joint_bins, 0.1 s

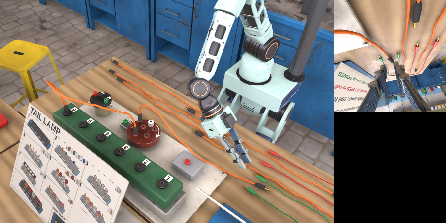R joints 11 29 15 113 52 52 53, 469 208 80, -2 71 -70, -100 -3 0, 21. Torso joints 303. Base. Camera 1143 438 905, -57 -47 -68, -65 76 2

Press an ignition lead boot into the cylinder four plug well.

121 136 129 120 123 128 131 39 128 128 128 128
